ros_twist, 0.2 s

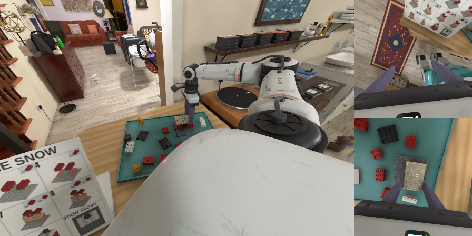R 333 -592 64, 0 0 -100, 66 -75 0, 69. L 269 258 382, 0 0 -100, 0 -100 0, 128. Base. Head -60 40. Camera 112 -74 534, 38 -66 -65, -87 -50 0

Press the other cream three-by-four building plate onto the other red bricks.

right_twist: {linear: {x: 0.000, y: 0.000, z: 0.030}, angular: {x: 0.00, y: 0.00, z: 0.00}}
right_gripper: {position: 0.078}
left_twist: {linear: {x: 0.000, y: 0.000, z: 0.000}, angular: {x: 0.00, y: 0.00, z: 0.00}}
left_gripper: {position: 0.128}
cmd_vel: {linear: {x: 0.000, y: 0.000}, angular: {z: 0.00}}
head: {pan: 0.00, tilt: 0.00}
